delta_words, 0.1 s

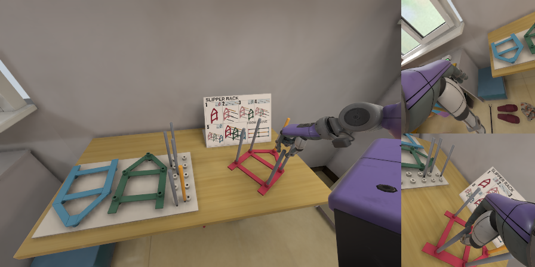R 297 367 364, -2 100 3, -62 -4 78, 7, tips 15 32 125, 15 63 126, 6 44 74, -10 40 66. L -505 224 -153, 0 100 0, 56 0 -83, 96, tips 15 12 123, 21 -106 124, 4 -106 125, -13 -107 122. Base. Head -34 38. Camera 591, 0 62 79, 100 0 0

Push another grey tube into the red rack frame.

R close 7t501505500i501493500m500500500r500500500 B500500500
